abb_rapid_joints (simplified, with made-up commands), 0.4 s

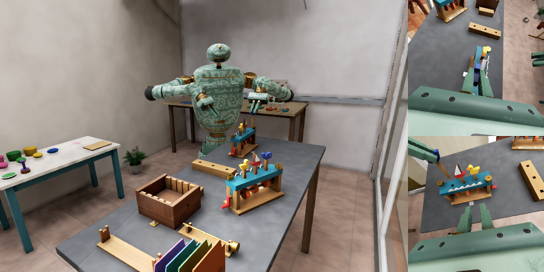R joints 92 55 -79 125 84 -64 -134, 531 -120 202, 50 51 -70, 71 -70 0, 19. L joints 78 38 -57 111 85 -82 -136, 590 79 221, 52 -51 -69, -69 -72 1, 11. Torso joints 235. Base. Camera 1808 -407 503, -94 15 -31, 17 98 -4
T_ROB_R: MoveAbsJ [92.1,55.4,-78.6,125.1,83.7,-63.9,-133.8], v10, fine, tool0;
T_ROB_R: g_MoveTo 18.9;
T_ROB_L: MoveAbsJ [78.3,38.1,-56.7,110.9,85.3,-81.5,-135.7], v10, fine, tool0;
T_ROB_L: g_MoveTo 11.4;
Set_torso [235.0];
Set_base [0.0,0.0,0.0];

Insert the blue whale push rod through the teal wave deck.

T_ROB_L: MoveAbsJ [77.3,36.5,-58.7,113.8,82.1,-82.5,-131.4], v80, fine, tool0;
T_ROB_L: g_MoveTo 0.3;
